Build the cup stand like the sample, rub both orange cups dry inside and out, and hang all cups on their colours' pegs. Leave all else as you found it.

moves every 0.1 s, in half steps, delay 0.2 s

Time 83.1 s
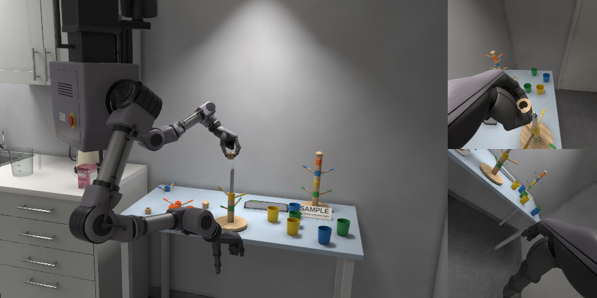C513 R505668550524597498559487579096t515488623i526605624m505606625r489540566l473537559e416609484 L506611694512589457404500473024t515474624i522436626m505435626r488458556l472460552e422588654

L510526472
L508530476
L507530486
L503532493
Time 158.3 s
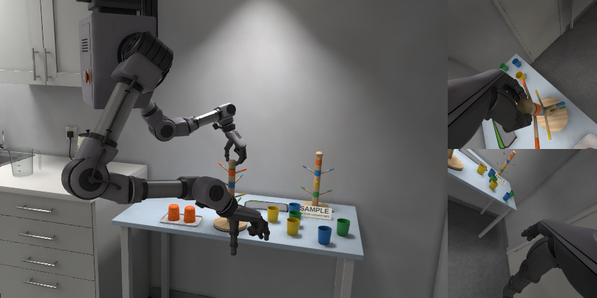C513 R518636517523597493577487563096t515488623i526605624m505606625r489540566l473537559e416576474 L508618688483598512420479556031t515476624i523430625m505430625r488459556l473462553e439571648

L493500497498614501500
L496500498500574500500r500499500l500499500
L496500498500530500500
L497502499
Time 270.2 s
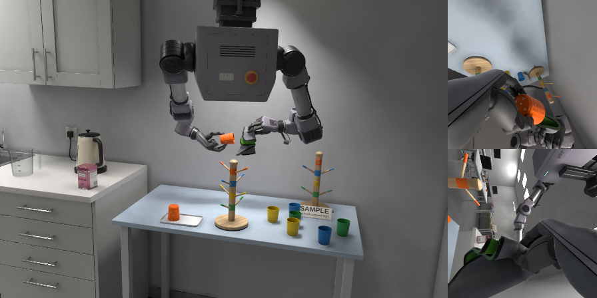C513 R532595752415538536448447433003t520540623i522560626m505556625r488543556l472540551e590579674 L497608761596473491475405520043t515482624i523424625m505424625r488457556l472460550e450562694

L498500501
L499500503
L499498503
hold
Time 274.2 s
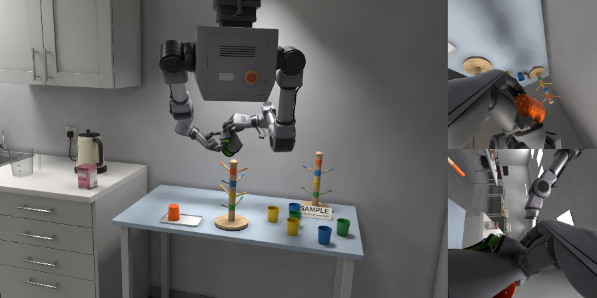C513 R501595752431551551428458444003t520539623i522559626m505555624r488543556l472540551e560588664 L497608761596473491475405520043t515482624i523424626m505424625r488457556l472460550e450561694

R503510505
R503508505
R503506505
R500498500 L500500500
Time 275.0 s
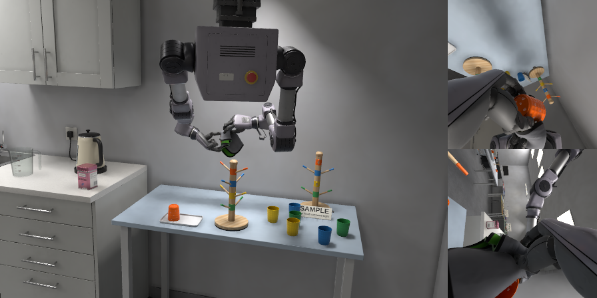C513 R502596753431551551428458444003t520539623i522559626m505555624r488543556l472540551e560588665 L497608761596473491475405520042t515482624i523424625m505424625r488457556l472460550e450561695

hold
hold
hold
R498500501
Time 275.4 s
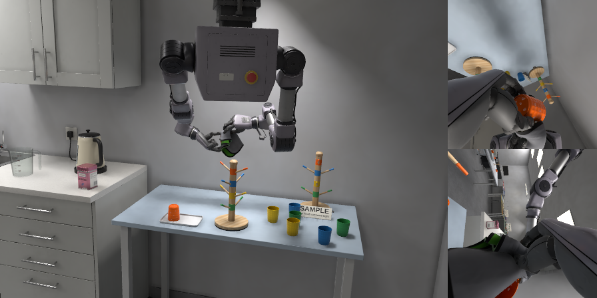C513 R502596753431551551428458444003t520539623i522559626m505555624r488543556l472540551e560588665 L497608761596473491475405520042t515482624i523424625m505424625r488457556l472460550e450561695

R499500506493502500500 L500498500503500501500
R499496510482504502500 L500498500507498500500
R502492518466506506500 L502498499513498498500
R502492525448508508500 L503500498518496498500
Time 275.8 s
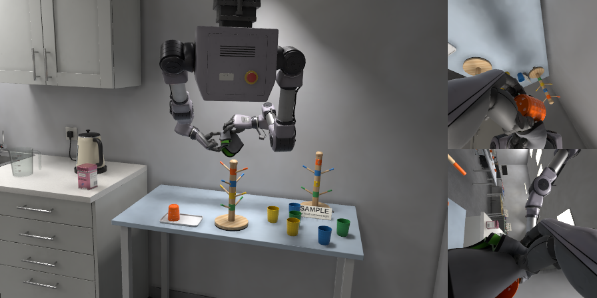C513 R502596754431553549428455448003t519539623i522559626m505555624r488543556l472540551e560588666 L497608761596474491476405518042t515482624i523424625m505424625r488457556l472460550e450563693

R503490534432512509500 L503498501524496496500
R503494541420514509500 L502498499528494496500
R506500546411516510500 L500498500533494495500
R507508548407518511500 L500498500534494494500
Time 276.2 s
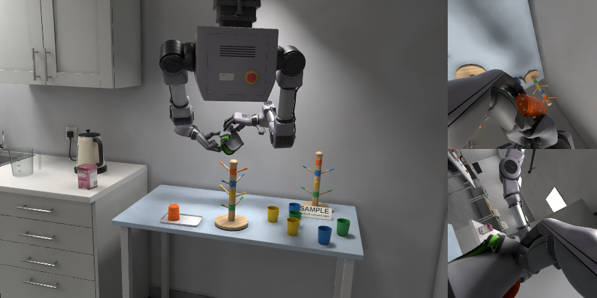C513 R502594759430567526428433480003t518539623i522559626m505556624r488543556l472540551e561585675 L497608761596474490474403502042t515481624i523424625m505424625r488457556l472460550e451569687

R508516545405518512500 L501498502536494496500
R508524542407518511500 L501498502533494495500
R510532537406518509500 L500498500533494495500
R509536532407518511500 L498498501533494495500
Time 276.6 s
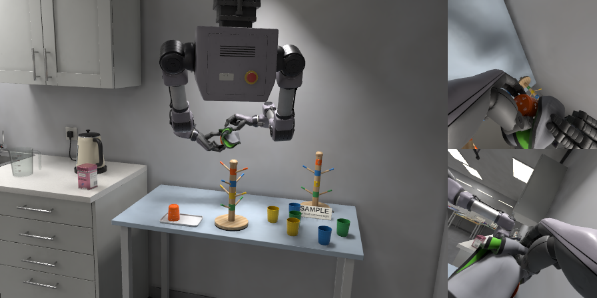C513 R504597767426566488435434536003t518539623i522559626m505556624r488543556l472540551e561579687 L497608761596474487472407477042t515481624i523424625m505424625r488457556l472460550e452574681

R508542523407518511500 L498498501534494494500
R511548517404518510500 L500498500534492494500
R510550508404518510500 L500500500533492495500
R507550500405518512500 L500500500533494495500
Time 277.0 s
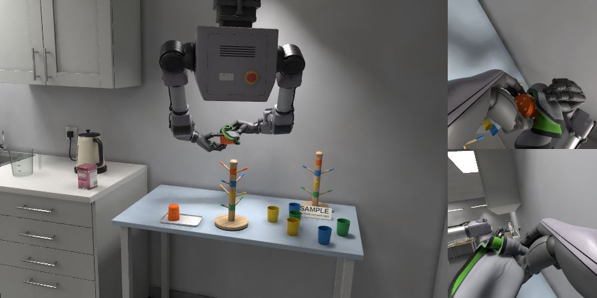C513 R505603772419542460446469578004t517539623i521559626m505556624r488543556l472540551e562573695 L497608761596475485471416454042t514482624i523425625m505424625r488457556l472460550e452577676

R506550491405518512500 L499498503534494494500
R504548483404516510500t501516494 L499498503533492495500
R504546473404516510500 L500500500533492495500
R501542466407516511500 L500500500533494495500
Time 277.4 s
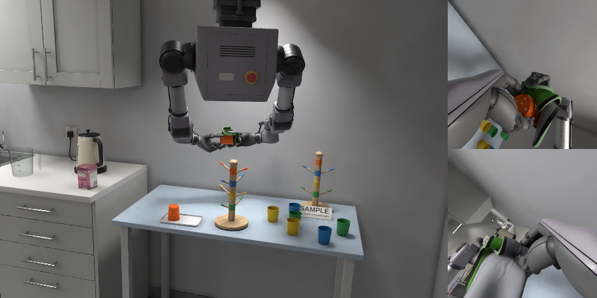C513 R507612771411504454457525587004t516539623i521559626m505557625r488543556l472540551e562571697 L497608761596476483471431434042t514482624i523425625m505424625r488457556l472460550e451579673

R500536460407518511500 L501500502533494495500
R497528454402518511500i499488496 L501500502536492496500
R494520451404516510500 L500502500533492495500
R493510449405516512500 L500502500533492495500
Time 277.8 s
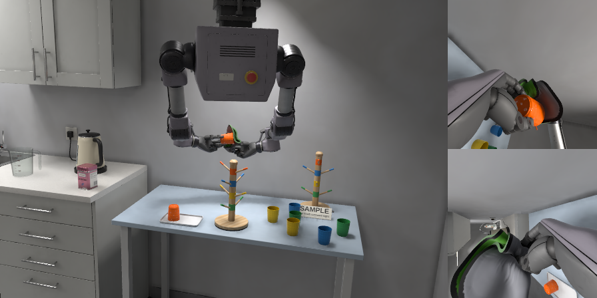C513 R507618765407472475463573558004t515539623i521558625m505557625r488543556l472540551e563579687 L497607761596477481472450418042t514483624i523426625m505425625r488457556l472460550e450580671

R492500451406516513500 L500502500534494497500
R492494451403518513500 L500504500534494497500
R491484453405518512500 L499502498533494495500
R492478458405516512500m500490496 L499502498533494495500
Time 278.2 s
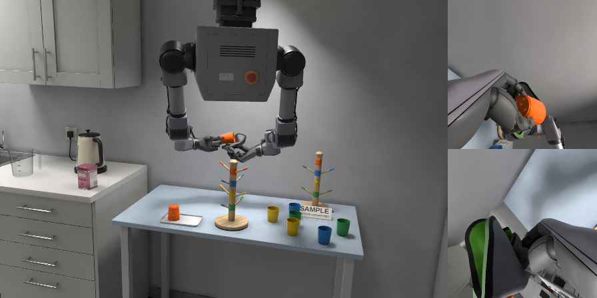C513 R506618756409459511460591504004t514538623i521558626m505557625r488543556l472540551e563586670 L497607761596479481475472407042t515483624i523425625m505425625r488457556l472460550e449580672

R493474467412514512500 L501502497531494496500
R494472476421514511500 L502502499528494499500
R498474482439510509500 L501502497521496499500
R503478486457508507500 L499502498515498497500
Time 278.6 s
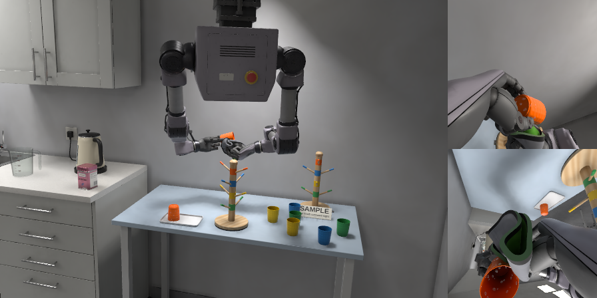C513 R505614749415471544451575456004t514538623i521558626m505557625r488543556l472540551e563590658 L497607761596481481479494402042t515482624i523425625m505425626r488457556l472460550e447578675

R507488496478504503500i499489496 L500502500507500500500
R509494499489500502500 L500502500503500501500
R508498502
R506498501
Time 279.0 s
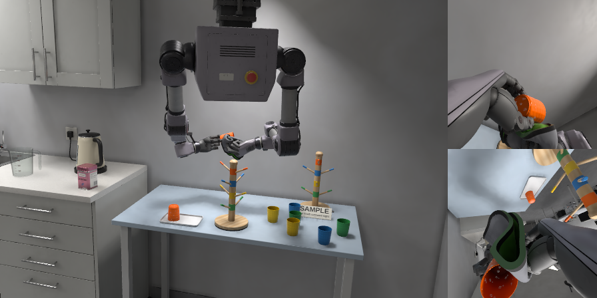C513 R506611747418479553447563442004t514538623i521557625m505557625r488543556l472540551e564590655 L497607761596482481480502402042t515482624i523425625m505425626r488457556l472460550e447577677

hold
hold
hold
hold
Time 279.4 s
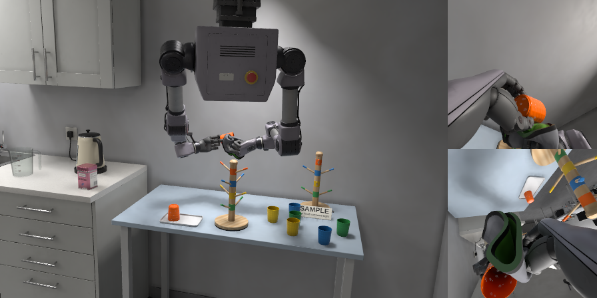C513 R507611747417479552447562442004t514538623i521557625m505557625r488543556l472540551e565590655 L497607761596481481481501402042t515482624i523425625m505425626r488457556l472460550e447577677

R501500502
hold
R502502503508500497500 L499500498498502501500
R502506506518498498500 L499500498494502502500
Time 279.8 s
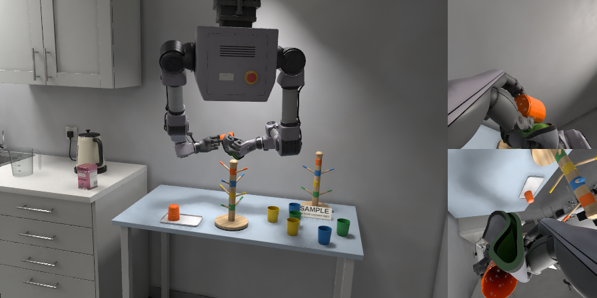C513 R507611747417479552447562442004t514538623i521557625m505557625r488543556l472540551e565590655 L497607761596481481481501402042t515482624i523425625m505425626r488457556l472460550e447577677

R503514512534494497500 L499500498487504502500
R505520518552490495500 L502502499482504502500
R509524528570488490500 L502500499476506504500
R508526535582486490500 L501500497472506504500
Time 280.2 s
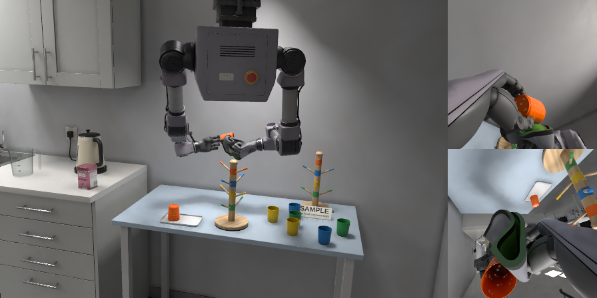C513 R507614749415470543451576456004t514538623i521557626m505557625r488543556l472540551e565589658 L497607761596481481479493402042t514482624i523425625m505425626r488457556l472460550e447578675

R507522541589484490500 L502502499467506505500
R508516545595484488500i499488496 L502502499464506504500
R507506548597484487500 L500500500466508503500
R506500549597484487500 L500502500466508503500
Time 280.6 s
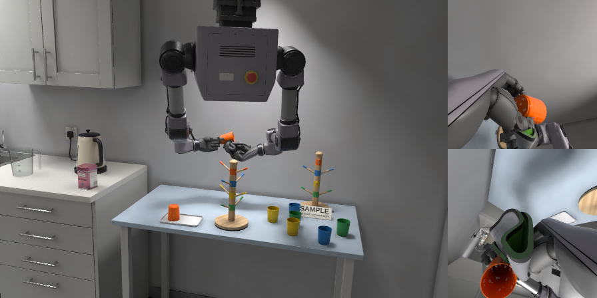C513 R509618756409459509459591506004t515538624i521558626m505556625r488543556l472540551e565586671 L497607761596479482476471407042t514482624i523425625m505425626r488457556l472460550e449580671

R504490550597484487500t502518493 L500500500466508506500
R502482547595484488500 L500500500466506506500
R498476542597482487500 L500502500466506506500
R496468538597482487500 L501502502467506505500
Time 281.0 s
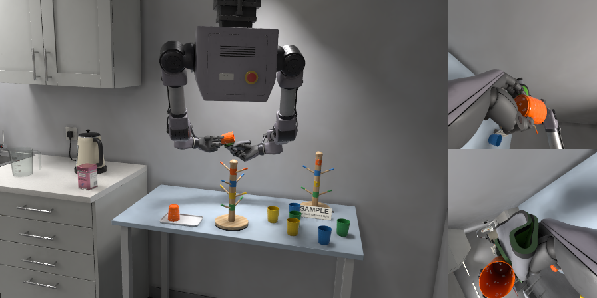C513 R510617764408472473462571559004t516538624i521557626m505556625r488543556l472540551e564578687 L497607761596477482473448419042t514483624i523425625m505425626r488457556l472460550e450581671

R495462532599482488500 L501500502467506505500
R495458525598484489500 L502502499467506505500
R493454514598482489500 L500502500466506506500
R492452505598482489500 L501502502466506506500
